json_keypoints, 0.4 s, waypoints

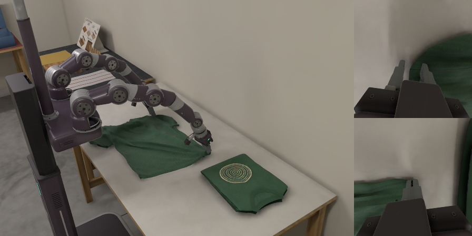R 632 -327 33, 31 -2 -95, 9 -99 5, 3. L 599 233 24, 26 -9 -96, -16 -99 4, 38. Base. Camera -288 -1581 1137, 44 75 -50, 84 -54 -6
{"right": {"points": [594.8, -324.2, 146.9, 631.2, -315.7, 32.3, 633.3, -338.4, 33.5]}, "left": {"points": [568.4, 243.5, 139.3, 594.8, 204.5, 25.1, 604.2, 261.8, 22.6]}, "base": [0.0, 0.0, 0.000]}

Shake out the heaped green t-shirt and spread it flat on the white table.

{"right": {"points": [594.2, -324.3, 146.7, 630.6, -316.1, 32.1, 632.6, -338.1, 33.3]}, "left": {"points": [565.6, 242.6, 137.6, 592.0, 203.4, 23.6, 601.4, 260.7, 20.9]}, "base": [0.0, -0.1, 0.000]}
